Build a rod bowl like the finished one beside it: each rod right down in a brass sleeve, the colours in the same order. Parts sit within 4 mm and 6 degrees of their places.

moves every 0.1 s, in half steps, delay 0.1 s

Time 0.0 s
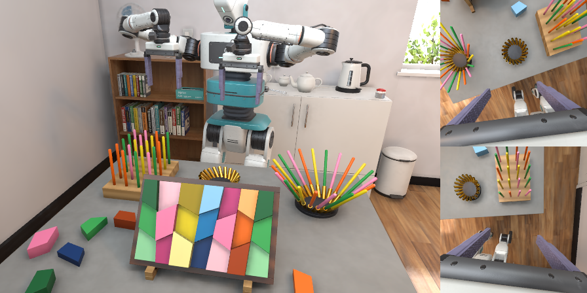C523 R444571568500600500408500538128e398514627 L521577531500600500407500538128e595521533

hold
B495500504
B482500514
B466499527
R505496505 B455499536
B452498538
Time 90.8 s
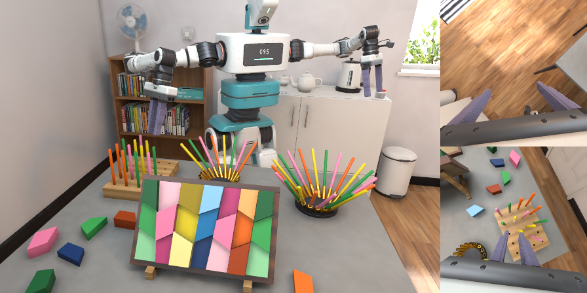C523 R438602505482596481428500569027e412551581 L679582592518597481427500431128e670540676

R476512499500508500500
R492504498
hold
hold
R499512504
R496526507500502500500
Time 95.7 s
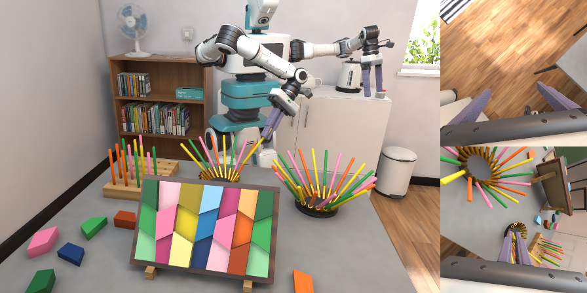C523 R545609512453576456432437463009e511522529 L679582591518597481428500431128e670540675

R500526498500492502500
hold
R498500500
hold
hold
hold
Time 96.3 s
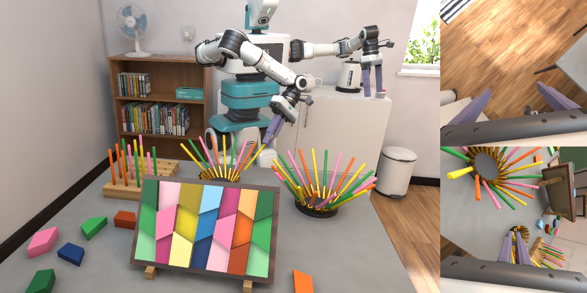C523 R545612511454576454434436460009e512524529 L679582592518597481427500431128e670540676

R489510495
R479520491
R479522493
R485520495
R487516495
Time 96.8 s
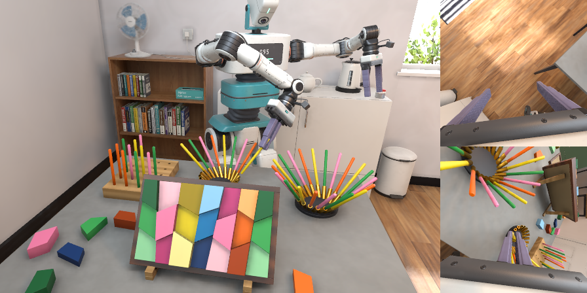C523 R541616510454576454434436460009e510526528 L679582592518597481427500431128e670540676

R487516495
R483522494
R479528491
R479526491
R485520495
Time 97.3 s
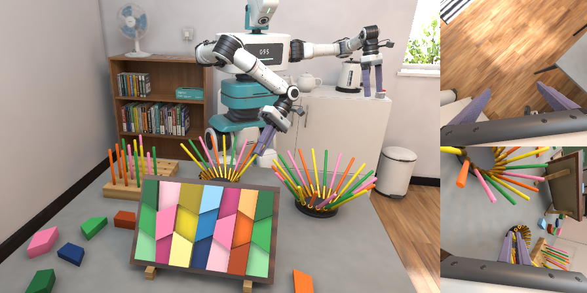C523 R536622508454576454434436461009e507529526 L679582592518597481427500431128e670540676

R492510498
hold
R498502500
hold
R498502500500500500519
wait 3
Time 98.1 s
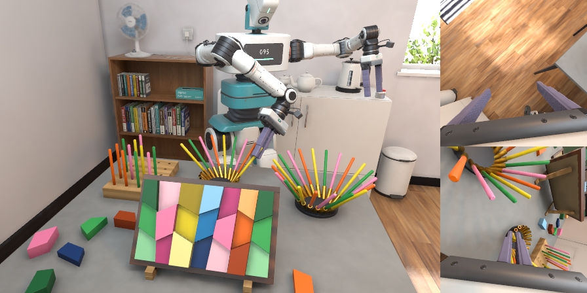C523 R535624508454576454434436461023e506530526 L679582592518597481427500431128e670540676

R500498502
R500484518501506496500
R494468534500510492500
R467450527499516487500
R438436511497522485500
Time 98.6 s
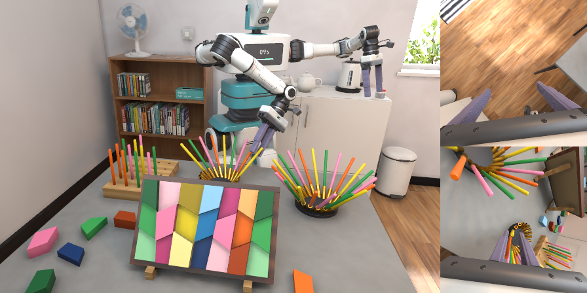C523 R534619512455578456430439464028e501525526 L679582592518597481427500431128e670540676

R421434496498526483500
R416440489498528483500
R413446484498528481500
R410450480496528481500e374478531
R408456479496530481500e374488541
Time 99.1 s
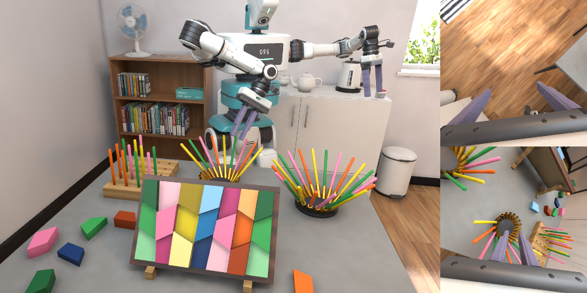C523 R512603510460584465413452485028e467515530 L679582591518597481427500431128e670540676

R406462479496530481500e376504550
R405468476496530481500e378520556
R403472476496530481500e387534563
R401478474496530481500e396544569
R399484473496530481500
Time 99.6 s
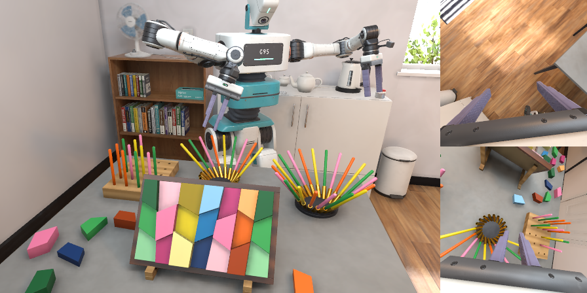C523 R487593504469591472405471511028e434522546 L679582592518597481427500431128e670540676

R399490473498530481500
R401498474498528481500
R401508474496528483500
R401518474495528485500
R405530474495526485500
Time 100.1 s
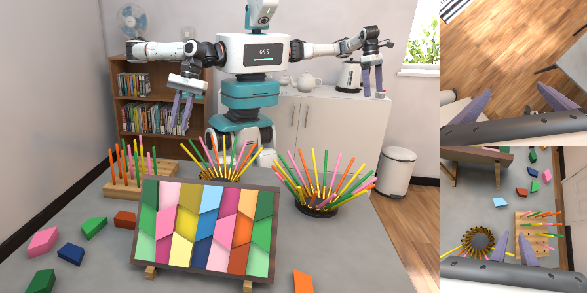C523 R460593496480595477408489538028e418539564 L679582592518597481427500431128e670540676

R415544477497522485500
R442546483498518489500
R469540491497512493500
R489522495
R496508499
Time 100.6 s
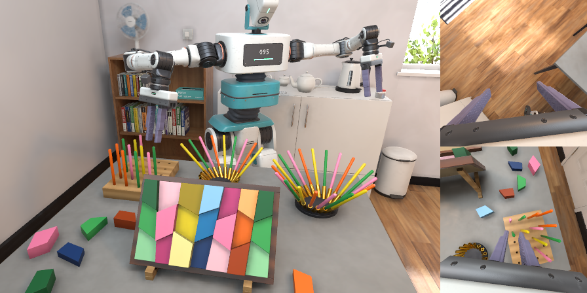C523 R444603492487597478415500552028e415547571 L679582591518597481427500431128e670540676

hold
hold
R502538500
R502574500
R500572500e498492500
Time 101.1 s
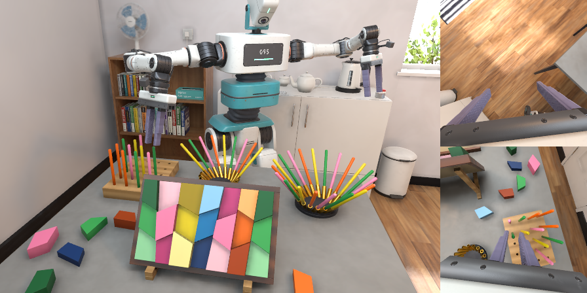C523 R444609492486597478415500552028e415547571 L679582592518597481427500431128e670540676

R500548498
R500524500
hold
R500500500500502500500
R500498500500502500472
